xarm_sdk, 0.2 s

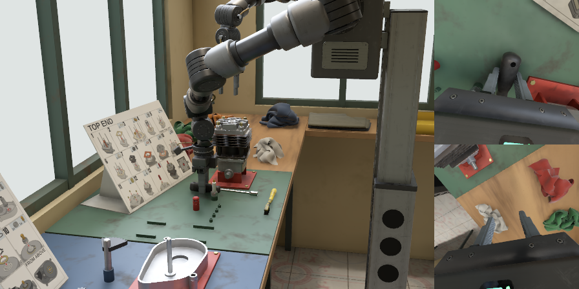R 489 -311 1083, 0 0 -100, 98 -20 0, 52. L 482 54 821, 0 0 -100, 4 -100 0, 33. Base. Camera 5 1567 1435, 26 -92 -28, -96 -27 -1
right.set_servo_cartesian([489.2, -311.3, 1082.8, 179.9, 0.2, 78.5])
right.set_gripper_position(405)
left.set_servo_cartesian([482.4, 54.5, 821.1, -179.9, -0.1, 2.5])
left.set_gripper_position(252)
base.move(0.0, 0.0, 0.0)

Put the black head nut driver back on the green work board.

right.set_servo_cartesian([489.1, -310.9, 1082.8, 179.9, 0.2, 78.5])
left.set_servo_cartesian([482.3, 54.5, 821.2, -179.9, -0.2, 2.5])
left.set_gripper_position(360)
